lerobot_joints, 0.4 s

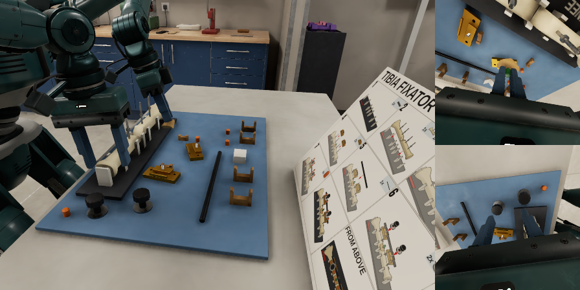R joints 126 52 -124 116 -78 73 -40, 430 -234 970, 12 0 -99, -99 -12 -12, 52. L joints 119 8 -117 99 -81 68 -80, 462 2 960, 29 8 -95, -26 96 0, 10. Torso joints 353. Base. Camera 679 -619 1225, -12 87 -47, 99 15 2
{"right_j1.pos": 125.5, "right_j2.pos": 52.5, "right_j3.pos": -124.0, "right_j4.pos": 115.6, "right_j5.pos": -78.4, "right_j6.pos": 73.4, "right_j7.pos": -40.4, "right_grip.pos": 47, "left_j1.pos": 119.2, "left_j2.pos": 7.9, "left_j3.pos": -116.9, "left_j4.pos": 98.6, "left_j5.pos": -81.1, "left_j6.pos": 68.1, "left_j7.pos": -79.7, "left_grip.pos": 9, "t1.pos": 352.7, "forward.pos": 0.0, "left.pos": 0.0, "turn_left.pos": 0.0}

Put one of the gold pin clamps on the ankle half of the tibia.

{"right_j1.pos": 122.0, "right_j2.pos": 48.4, "right_j3.pos": -124.4, "right_j4.pos": 108.6, "right_j5.pos": -76.7, "right_j6.pos": 72.3, "right_j7.pos": -11.3, "right_grip.pos": 47, "left_j1.pos": 124.0, "left_j2.pos": 7.6, "left_j3.pos": -114.8, "left_j4.pos": 113.9, "left_j5.pos": -81.1, "left_j6.pos": 67.5, "left_j7.pos": -65.0, "left_grip.pos": 0, "t1.pos": 354.4, "forward.pos": 0.0, "left.pos": 0.0, "turn_left.pos": 0.0}
